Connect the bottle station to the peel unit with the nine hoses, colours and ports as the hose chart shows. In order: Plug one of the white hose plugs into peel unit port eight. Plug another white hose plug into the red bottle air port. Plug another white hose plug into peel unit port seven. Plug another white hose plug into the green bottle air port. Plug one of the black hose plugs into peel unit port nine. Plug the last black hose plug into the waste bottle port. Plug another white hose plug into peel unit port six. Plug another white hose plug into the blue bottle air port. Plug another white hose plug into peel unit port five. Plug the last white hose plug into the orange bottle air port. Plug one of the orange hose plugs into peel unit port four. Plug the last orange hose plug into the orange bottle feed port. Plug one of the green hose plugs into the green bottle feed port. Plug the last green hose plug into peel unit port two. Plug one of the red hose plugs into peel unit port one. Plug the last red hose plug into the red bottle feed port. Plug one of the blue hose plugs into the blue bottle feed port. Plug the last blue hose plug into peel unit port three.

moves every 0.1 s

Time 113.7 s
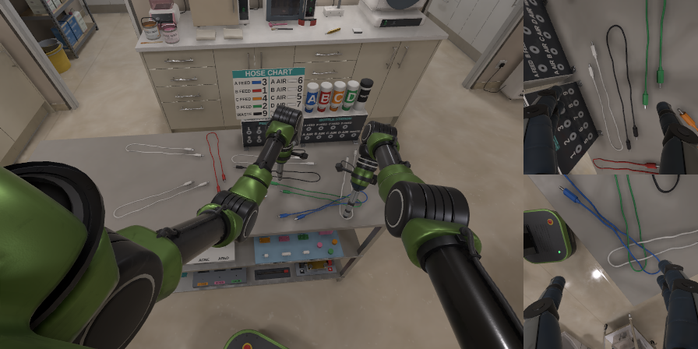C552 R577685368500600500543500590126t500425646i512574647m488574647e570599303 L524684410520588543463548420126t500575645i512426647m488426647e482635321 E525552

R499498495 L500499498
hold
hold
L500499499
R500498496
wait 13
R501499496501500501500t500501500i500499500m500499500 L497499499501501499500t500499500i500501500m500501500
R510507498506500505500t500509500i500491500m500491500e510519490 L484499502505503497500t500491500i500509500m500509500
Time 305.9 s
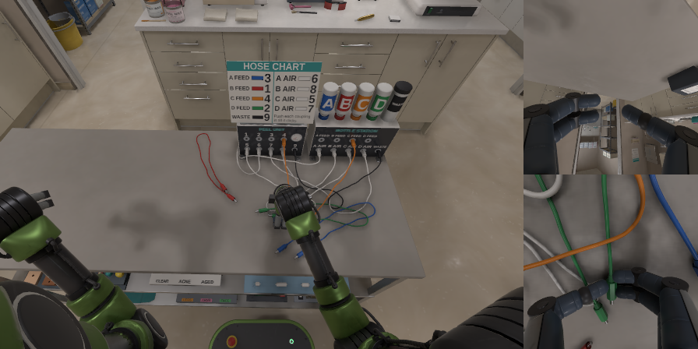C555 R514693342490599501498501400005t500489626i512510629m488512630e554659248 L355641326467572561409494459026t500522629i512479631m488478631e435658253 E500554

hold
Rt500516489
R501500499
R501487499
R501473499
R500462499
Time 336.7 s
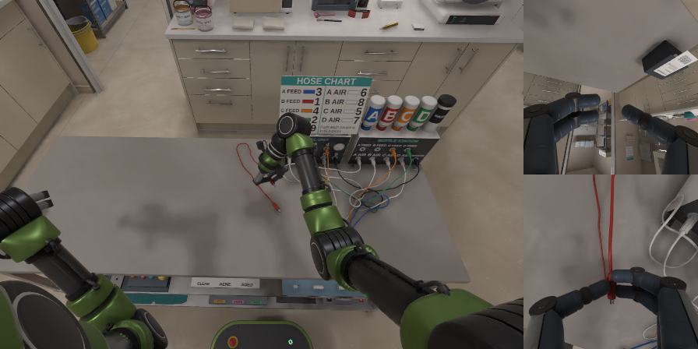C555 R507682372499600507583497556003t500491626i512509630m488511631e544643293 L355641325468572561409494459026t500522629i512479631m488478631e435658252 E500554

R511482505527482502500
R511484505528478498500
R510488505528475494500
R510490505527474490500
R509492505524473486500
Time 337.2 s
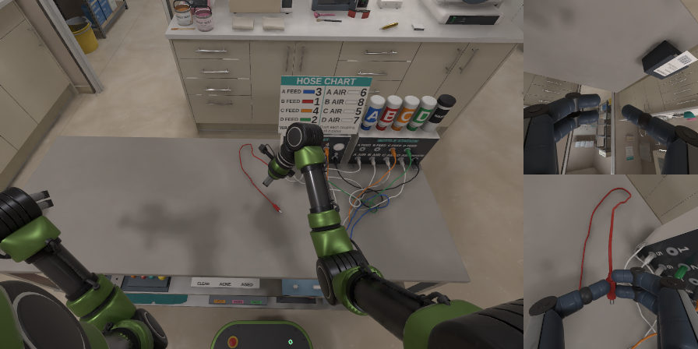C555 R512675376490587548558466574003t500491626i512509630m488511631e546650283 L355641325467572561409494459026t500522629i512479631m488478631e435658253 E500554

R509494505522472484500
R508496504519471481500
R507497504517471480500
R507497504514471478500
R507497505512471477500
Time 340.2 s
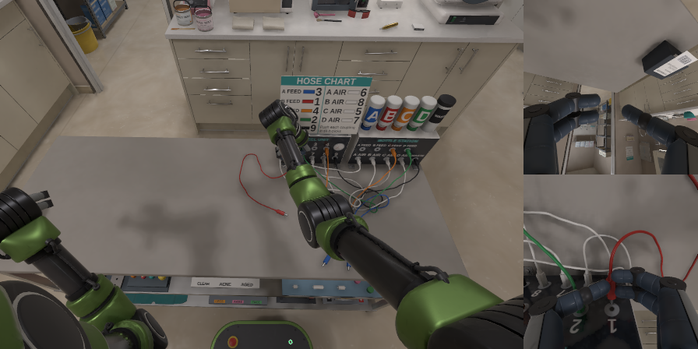C555 R528684397500600507400500493003t500491626i512509630m488511631e536629308 L355641325467572561409494459026t500522629i512479631m488478631e435658252 E500554

R500499504498501500500
R500498508496502500500
R501497509496502500500
R501498508
R501499507
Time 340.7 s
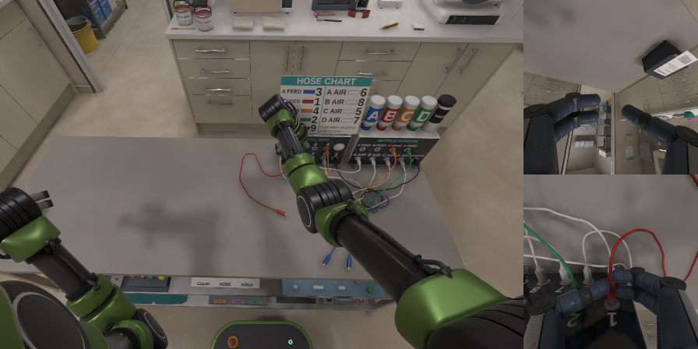C555 R528683400500600503400500495003t500491626i512509630m488511631e535623314 L355641325467572561409494459026t500522629i512479631m488478631e435658252 E500554

R501498507
R501498509
R501498511
R501499513
R501498515
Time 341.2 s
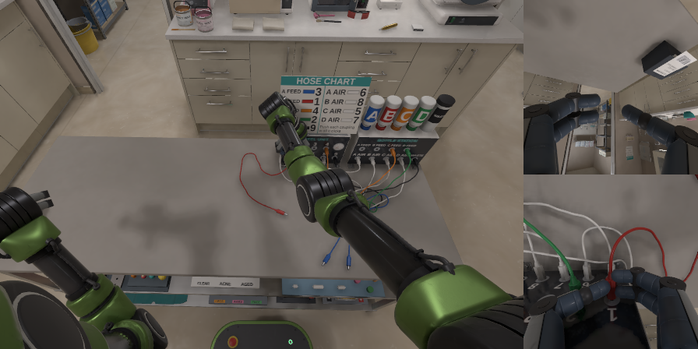C555 R528683404500600503400500495003t500491626i512509630m488511631e534618319 L355641326467572561409494459026t500522629i512479631m488478631e435658254 E500554

R501498515501500501500
R501499512
hold
R501499511
R501499507
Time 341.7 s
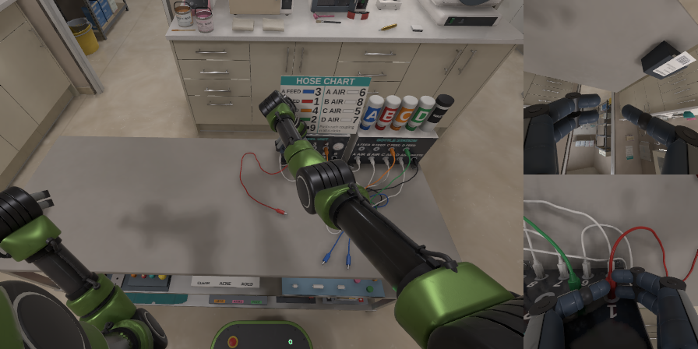C554 R528683405500600502400500496003t500491626i512509630m488511631e534614322 L355640326467572561409494459026t500522629i512479631m488478631e435658255 E500554

R501499504
R501499500
R501499498
R501499497
hold
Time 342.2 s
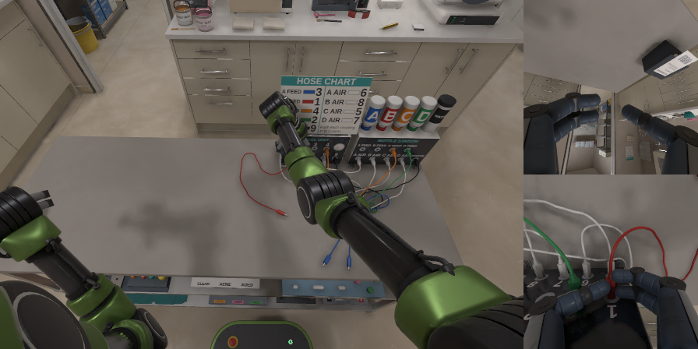C555 R528683402500600503400500496003t500491626i512509630m488511631e534619317 L355641326467572561409494459026t500522629i512479631m488478631e435658253 E500554

hold
hold
hold
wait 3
R501499497
hold
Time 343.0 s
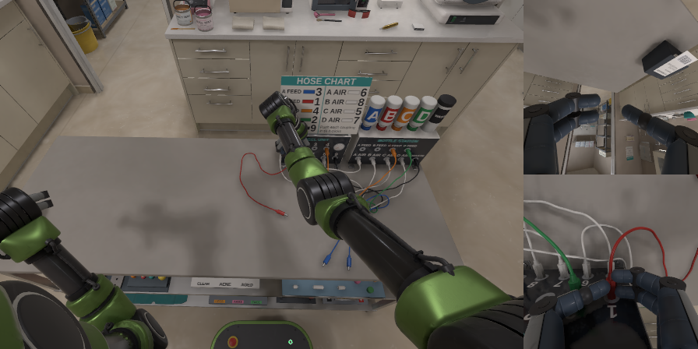C555 R528683402499600503400500496003t500491626i512509630m488511631e534619316 L355641325467572561409494459026t500522629i512479631m488478631e435658252 E500554

hold
hold
Rt500513491i500488492m500486491 L503501500498493499500
R501498498t500504497i500497496m500495495 L505504503496485498500
R501496498t500492502i500508499m500506499 L508507506495477496500
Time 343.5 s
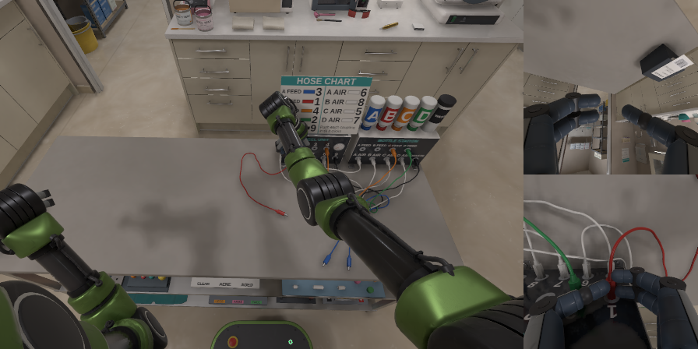C555 R528683402499600503400500495003t500490626i512509630m488512631e534619316 L355641325464574557412494452026t500522629i512479631m488478631e435658254 E500554

R502492497t500488504i500512501m500509500 L509508507494471495500
R504480492501501500500t500486504i500512501m500510501 L510509508493467493500
R509470486502501500500t500492502i500507501m500507501 L512510510494465494500
R523465476504503500500m500503500 L515515512498466501500
R539467467506504500500 L518519514503469510500
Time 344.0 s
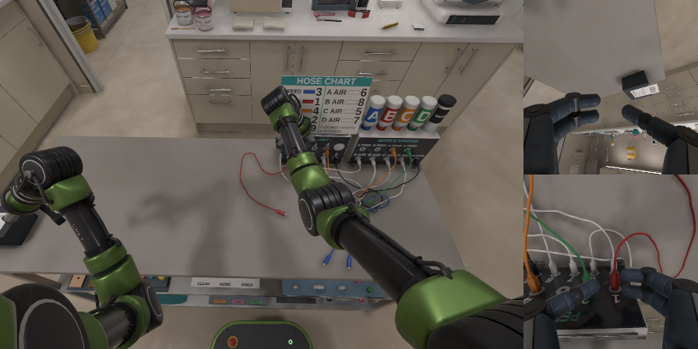C555 R529676399500600505400500496027t500477630i512521630m488521631e536626311 L358646329450581532440495420026t500522629i512479631m488478631e431655267 E500554

R553473461509506499500t500501500 L520522513514475512500
R561478458510507499500 L520521512525480510500
R564482457510507498500 L515518508533485503500
R564483458510507498500 L510514506536487497500
R563484459511507498500 L507510504537488491500
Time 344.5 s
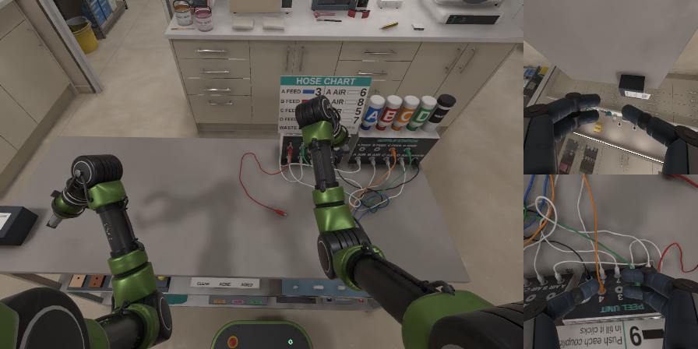C555 R555664382502598520400501506026t500478630i512521630m488521630e548644293 L365655335431563535472522407026t500522629i512479631m488478631e437657261 E500554

R563484459511507498500 L505508503537488488500
R563484459510507497500 L505506502535487486500
R563484459510507497500 L505505502534486484500
R563484459510508497500 L504504501532485482500
R563484459511508496500 L503503501531484480500
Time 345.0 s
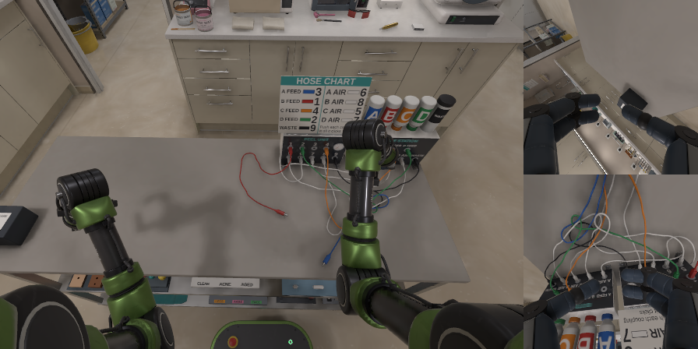C555 R582657365508593536401502517026t500478630i512521630m488521630e557653276 L367658337434553553500570429026t500522629i512479631m488478631e439658254 E500554

R562484460511507496500 L503504501529483479500
R562484460511507496500 L503503502527482477500
R562483460510507496500 L503503502524481475500
R561483459510507495500 L503503502522481473500
R561484460510507495500 L503503502520481472500
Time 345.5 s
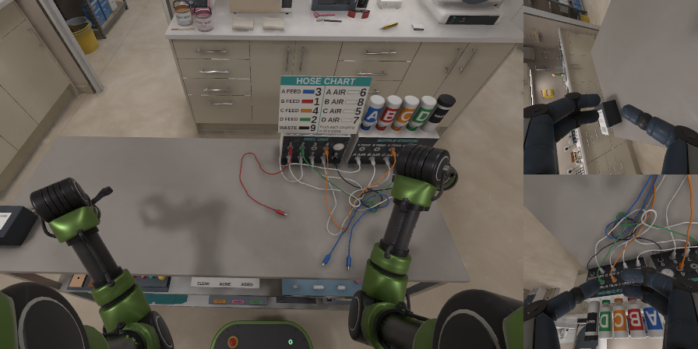C555 R610650348517586549404503527026t500478630i512521630m488521630e562657262 L369660338437554556543584467026t500522629i512479631m488478631e438658252 E500554

R561485460510507495500 L502503502518481471500
R559485461510507495500 L502503502516481469500
R555485463509507495500 L503504503513481468500
R549487467508506495500 L503504503510481466500
R542489472507505496500 L503505504507481466500
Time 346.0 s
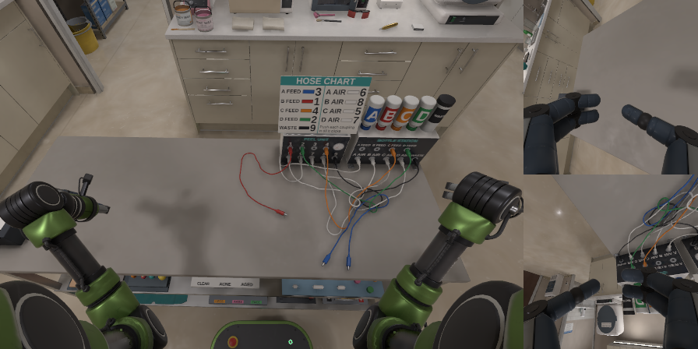C555 R633644333526577558407504536026t500478630i512521630m488521630e564658254 L370662340448567553579562500026t500522629i512479631m488478631e433658255 E500554

R533491478506504497500 L503505505504482465500
R525492483504503497500 L504507505501482465500
R515495489 L505509507497482465500
L507511508493482466500
R502499498 L510513511488483471500
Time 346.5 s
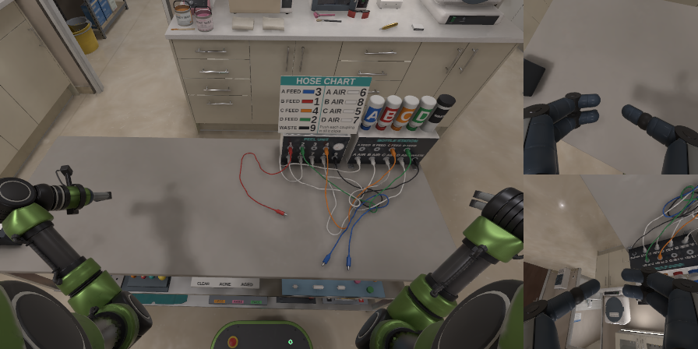C555 R646641326532572561409506541026t500478630i512521630m488521630e565658253 L373666343478588541595510530026t500522629i512479631m488478631e424655262 E500554

L511515512483484478500
L511514512483485486500
L510512509485486492500
L507506505491490497500
hold
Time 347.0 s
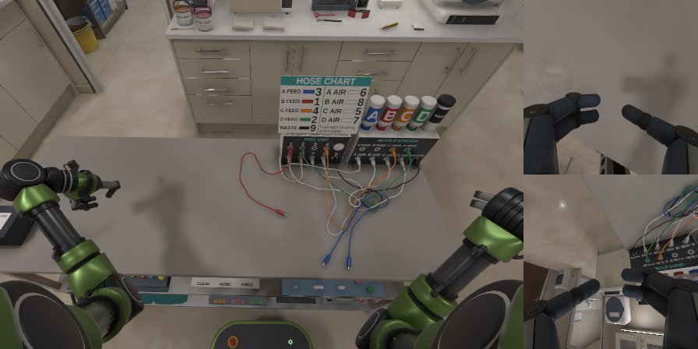C555 R646641325532572561409506541026t500478630i512521630m488521630e566658253 L378672347493598517587498550026t500522629i512479631m488478631e420652270 E500554

hold
hold
L500500499
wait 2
R500500500 L500500499
R500500500 L499500499
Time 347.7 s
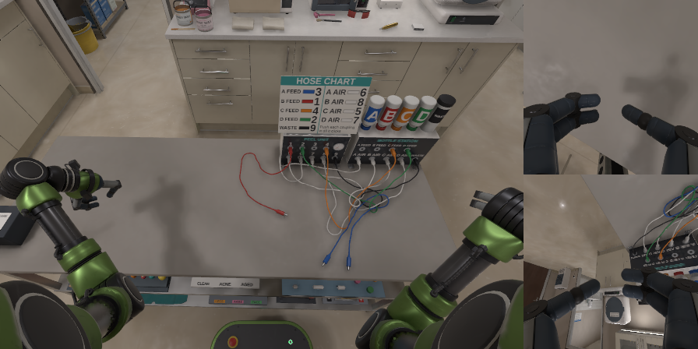C555 R646641325532572561409506541026t500478630i512521630m488521630e566658253 L378672347492598516586499551026t500522629i512479631m488478631e420652270 E500554

R500500500
hold
hold
hold
B500496500
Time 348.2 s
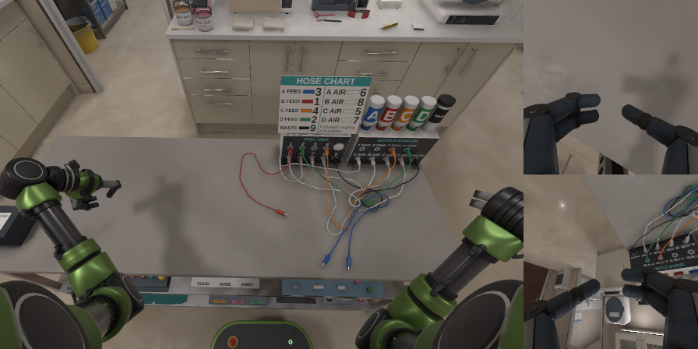C555 R646641326532572561409506541026t500478630i512521630m488521630e566658253 L377673347492598516586498551026t500522629i512479631m488478631e420652270 E500554

B500489500
B500480500
L504498498500500500500 B500472500
B500464499
L503498499 B500457499
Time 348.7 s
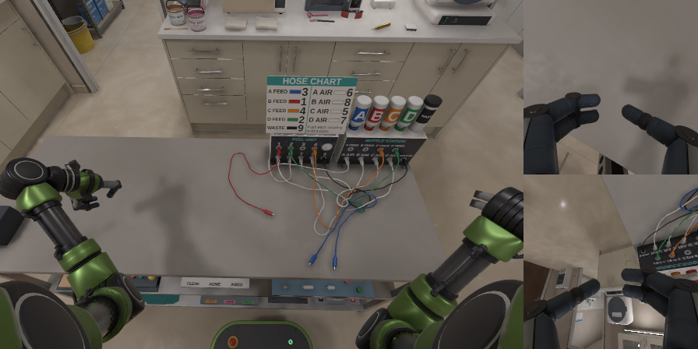C555 R646640326532572561409506541026t500478630i512521630m488521630e567658253 L378673347493598516586498551026t500522629i512479631m488478631e421652270 E500554

B500451499
B500445500
B500440499
B500436499
B500432499
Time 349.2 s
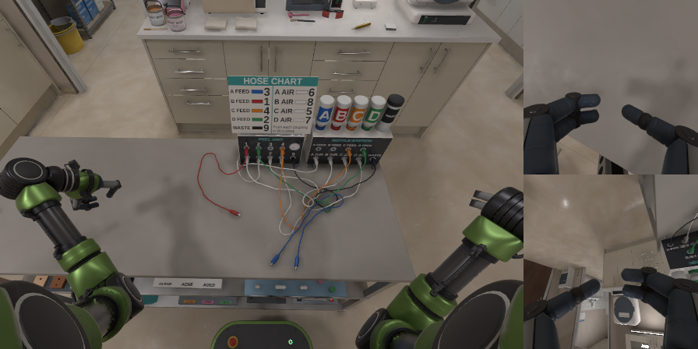C555 R646641326532572561409506541026t500478630i512521630m488521630e563658253 L378673347493598516586498551026t500522629i512479631m488478631e417652270 E500554

B500429499
B500428499
B500428499
B500429499
B500430499
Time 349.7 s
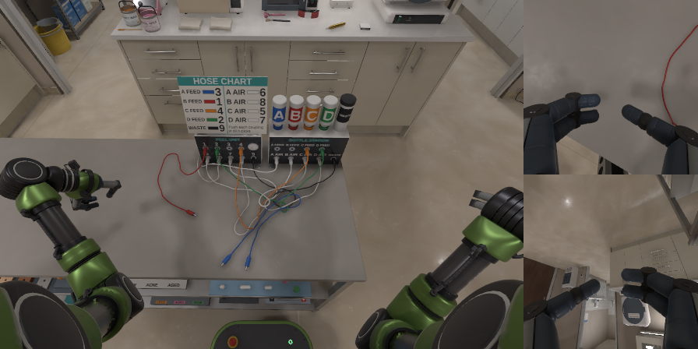C555 R646641326532572561409506541026t500478630i512521630m488521630e565658253 L377673347492598516586498551026t500522629i512479631m488478631e420652270 E500554

B500432499
B500435499
B500440499
B500445499
B500451499
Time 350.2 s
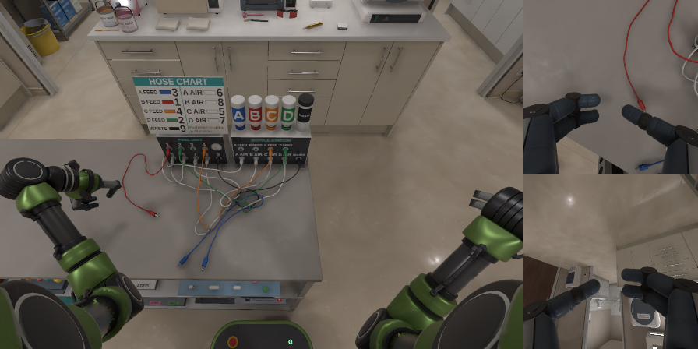C555 R645641326532572561409506541026t500478630i512521630m488521630e562658253 L377672347492598516586498551026t500522629i512479631m488478631e416652270 E500554

B500458500
B500465500
B500472500
B500480499
B500489500
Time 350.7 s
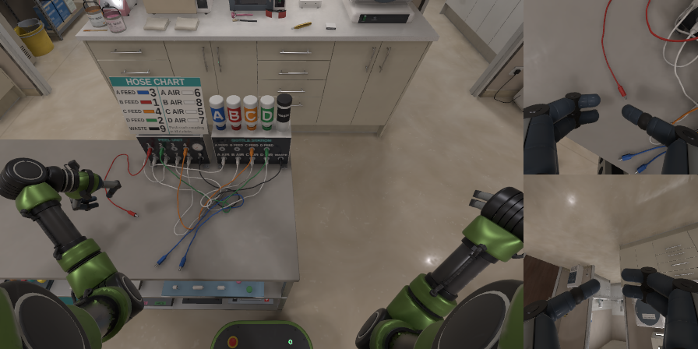C555 R645641326532572561409506541026t500478630i512521630m488521630e564658253 L377672347492598516586498551026t500522629i512479631m488478631e418652270 E500554

hold
hold
hold
hold
hold
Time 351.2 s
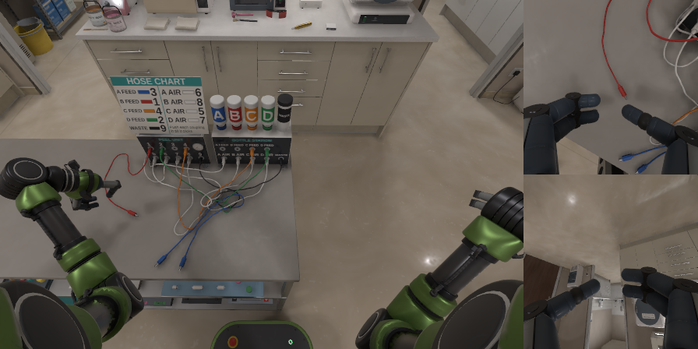C555 R646640326532572561409506541026t500478630i512521630m488521630e566658253 L378673347493598516586498551026t500522629i512479631m488478631e420652270 E500554

hold
hold
hold
hold
L502505501498494499500
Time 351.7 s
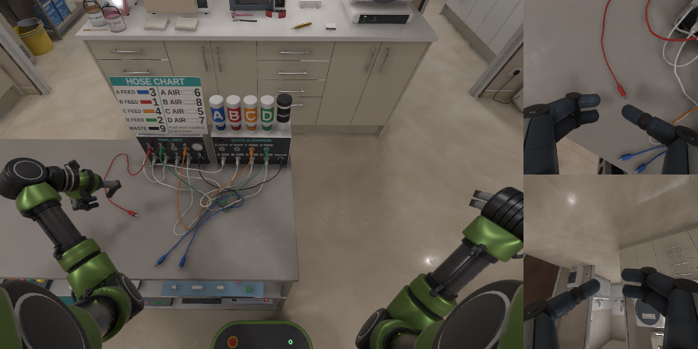C555 R646641326532572561409506541026t500478630i512521630m488521630e566658253 L377673347492598516586498551026t500522629i512479631m488478631e420652270 E500554

L504511503495488497500
L507517505493482495500
L508519506492479494500
L509522506492476493500
L509523506492474492500
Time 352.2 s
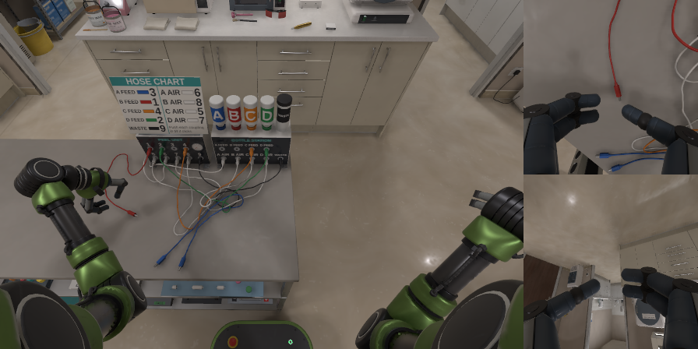C555 R646641326532572561409506541026t500478630i512521630m488521630e565658253 L380681349498600503567499574026t500522629i512479631m488478631e421652271 E500554

L508523506493475491500
L507522506494478492500
L506525504496483494500
L504529502497488496500
L503529500
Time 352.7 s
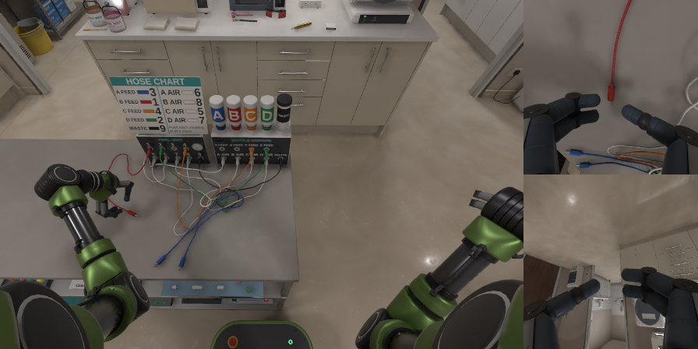C555 R646641326532572561409506541026t500478630i512521630m488521630e566658253 L383692351508600496544500590026t500522629i512479631m488478631e423652271 E500554

L501524500500497499500
L500515499
L500506499
L500501499500500500500
hold
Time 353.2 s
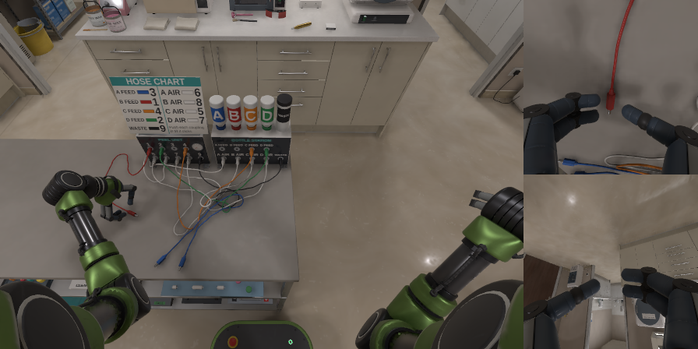C555 R646641326532572561409506541026t500478630i512521630m488521630e566658253 L383698351509599496542500591026t500522629i512479631m488478631e423652270 E500554

hold
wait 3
L500498499
hold
hold
hold
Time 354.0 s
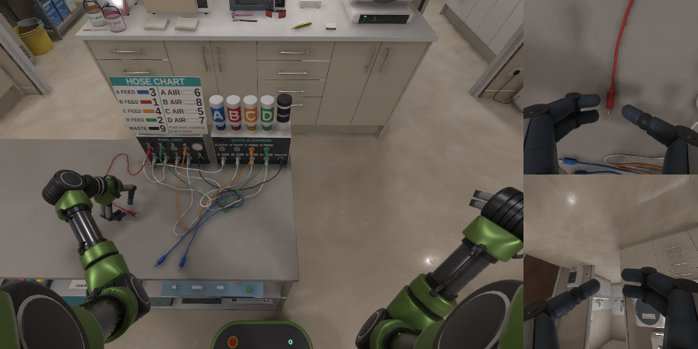C555 R646641326532572561409506541026t500478630i512521630m488521630e566658253 L383697351509599496542500591026t500522629i512479631m488478631e423652270 E500554

L501505499t500497500i500503500m500503500
L501511499t500496498i500503499m500503499
L502516498t500498500i500502500m500503500
L501516499t500495497i500504498m500504498
L501514499t500500501i500500501m500501500
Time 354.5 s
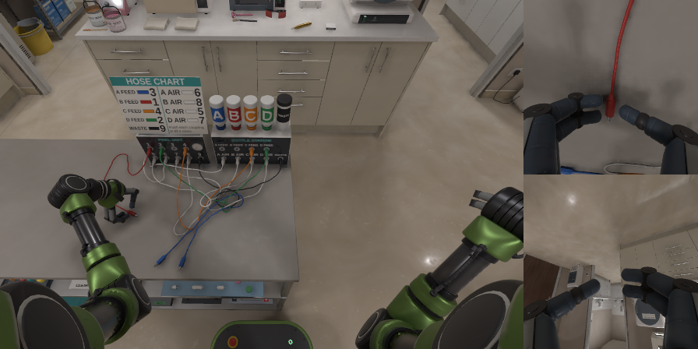C555 R646641326532572561409506541026t500478630i512521630m488521630e566658253 L384702351509599496542500591020t500519628i512482630m488482630e424653270 E500554

L500511499
Li500499501m500499501
hold
hold
L500500499t500496500i500504500m500504500
L500501499t500495500i500505500m500505500
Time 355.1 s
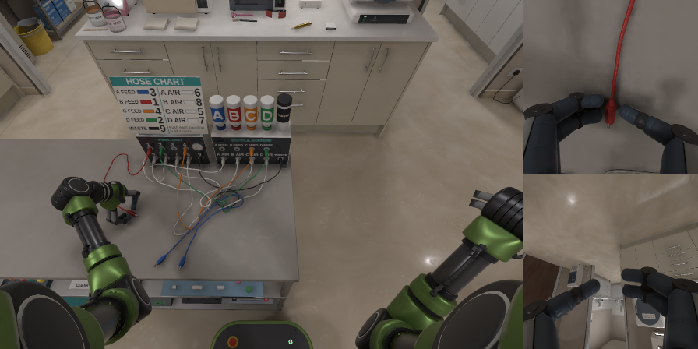C555 R646641326532572561409506541026t500478630i512521630m488521630e566658253 L384705351509599496542500591017t500517629i512483631m488483631e424653269 E500554

L500502499i500505500m500505500
L500502499t500495500i500505500m500505500
L500503499t500496501i500505500m500505500
L500504499t500501501i500505500m500500499
Lt500497498i500502498m500503498
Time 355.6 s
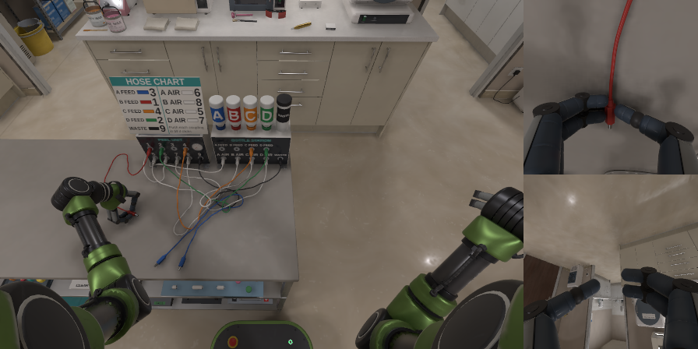C555 R646641326532572561409506541026t500478630i512521630m488521630e565658253 L383705352509600496542500591008t500513629i512489631m488487631e424653270 E500554

Lt500489493i500509495m500510495
Lt500482488i500513492m500515492
Lt500481487i500515492m500516491
hold
L501500499
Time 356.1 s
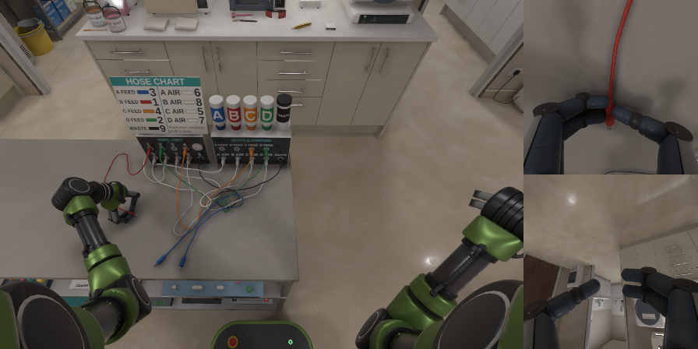C555 R646641326532572561409506541026t500478630i512521630m488521630e565658253 L383706352509600496542500591004t500510627i512489629m488488630e424653270 E500554

L501486499500501500500t500484489
L503470500500504500500
L508456503500511500500
L514453505500518500500
L520457507500526500500
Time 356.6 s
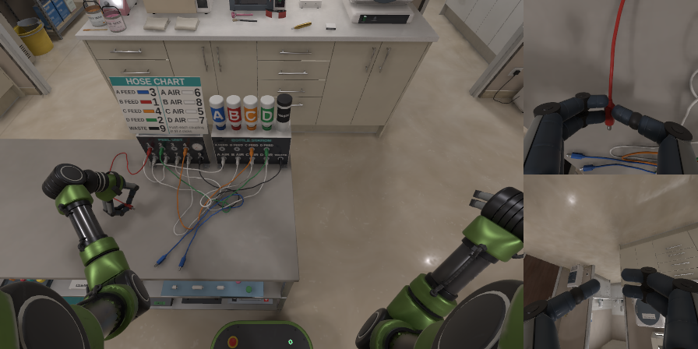C555 R646641326532572561409506541026t500478630i512521630m488521630e566658253 L386693352508600495552500585004t500510626i512489630m488488631e423652272 E500554

L524463509500531500500
L527467511500536499500
L529469511501538500500
L532469511509535503500
L535470511518531505500
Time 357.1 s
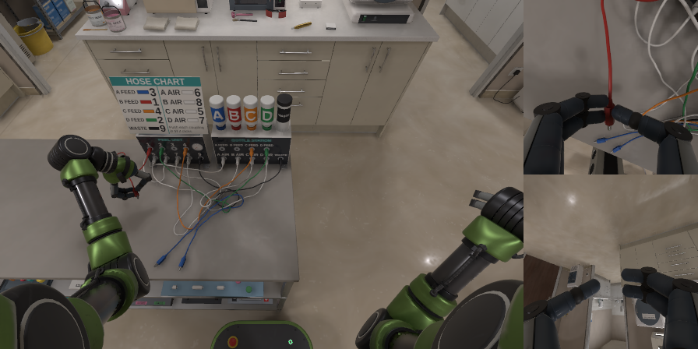C555 R646641326532572561409506541026t500478630i512521630m488521630e566658252 L399677358502600498590499544004t500510626i512489630m488488631e423648280 E500554

L538474511524529507500
L538479511525529509500
L538485511523529511500
L536491511521529514500
L533495511519530517500
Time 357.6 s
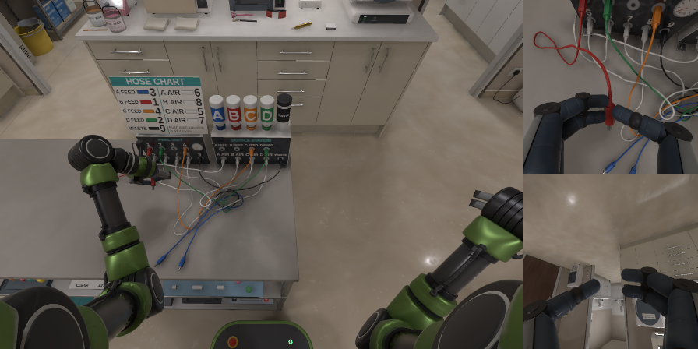C555 R646641326532572561409506541026t500478630i512521630m488521630e565658253 L414670363494595531600504506004t500510626i512489631m488488631e431653274 E500554

L530498510517530519500
L528500508515530521500
L526500507514529522500
L524500507512529523500
L522500507511529524500
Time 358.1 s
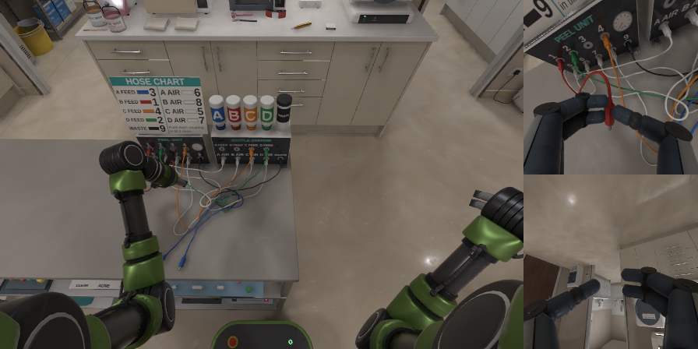C555 R646641326532572561409506541026t500478630i512521630m488521630e565658253 L427669369485580558583542464004t500510626i512489631m488488631e438656268 E500554

L520500506509530525500
L519501506508530526500
L518500505506530526500
L517500505505529526500
L517500505503529526500
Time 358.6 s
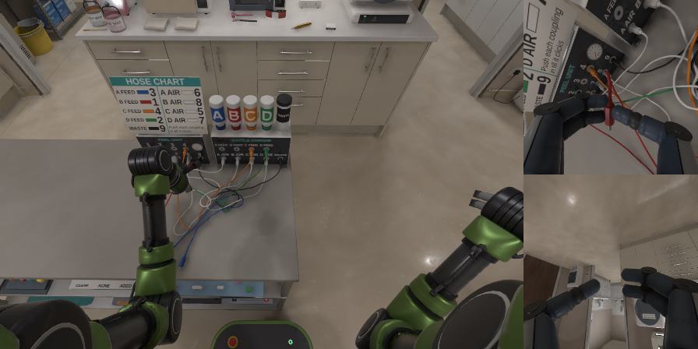C555 R646641326532572561409506541026t500478630i512521630m488521630e565658253 L434669372486568572544569443004t500510626i512489631m488487631e442657264 E500554

L516500506501529526500
L516500506499530526500
L516499506497530526500
L517499506495530526500
L517499507493530526500
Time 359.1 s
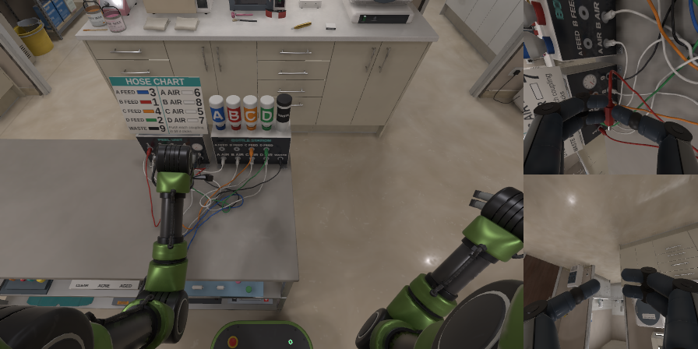C555 R646641326532572561409506541026t500478630i512521630m488521630e565658253 L442670375494566575479573435004t500510626i512489631m488487631e445656266 E500554

L518499507491529525500
L519500507489529524500
L520500508487529523500
L521500509486530523500
L523500510484530521500
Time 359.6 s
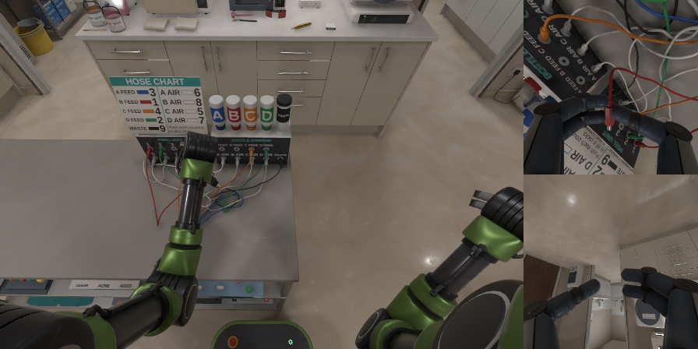C555 R646641326532572561409506541026t500478630i512521630m488521630e565658253 L451670379500578563429545445004t500510626i512489631m488487631e450654274 E500554

L525501511483529520500
L527502512480529518500
L529503513478528516500
L531504515475528513500
L533506516474526510500
